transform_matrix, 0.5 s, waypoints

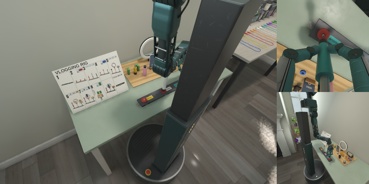R 104 -365 122, 1 2 -100, 17 98 2, 19, tips 0 -16 152, 17 10 151, -15 9 152. Base. Camera -230 463 846, 46 -47 -76, -72 -70 0
matrix: -0.985 0.172 0.015 0.104 0.172 0.985 0.019 -0.365 -0.011 0.021 -1.000 0.122; gripper: 0.019; thumb: 0.000 -0.016 0.152; index: 0.017 0.010 0.151; middle: -0.015 0.009 0.152
base: 0.000 0.000 0.000

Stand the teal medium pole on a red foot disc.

matrix: -0.981 0.192 0.003 0.099 0.192 0.981 0.022 -0.367 0.001 0.022 -1.000 0.105; gripper: 0.004; thumb: 0.000 0.008 0.137; index: -0.014 -0.008 0.129; middle: 0.016 -0.007 0.130
